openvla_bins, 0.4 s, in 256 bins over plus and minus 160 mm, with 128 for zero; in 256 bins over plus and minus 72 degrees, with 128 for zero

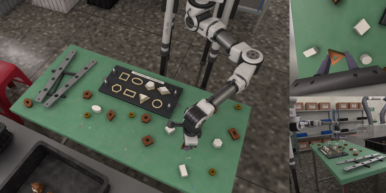R 185 205 1028, 0 58 81, 0 -81 58, 44. Base. Camera 1023, 0 -58 -81

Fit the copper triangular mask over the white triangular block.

88 71 146 128 119 115 80 128 128 128
